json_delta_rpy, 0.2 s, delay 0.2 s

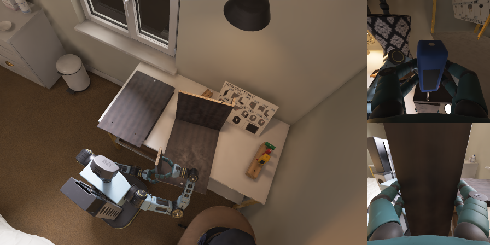R 295 -242 926, -38 93 0, 92 38 -2, 103, tips 18 -59 131, 19 60 131, -19 61 132, -19 -59 132. L 289 -233 571, 31 -91 27, 95 31 -3, 34, tips 18 27 131, 19 -23 129, -19 -24 129, -19 27 132. Base. Camera 21 -468 2448, 37 17 -91, 57 -82 8

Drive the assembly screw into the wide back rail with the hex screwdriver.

{"right": {"position": {"x": 0.1, "y": -0.8, "z": 0.5}, "rotation": {"roll": 1.2, "pitch": -2.9, "yaw": -0.4}, "grip": 0.79}, "left": {"grip": 0.17}}
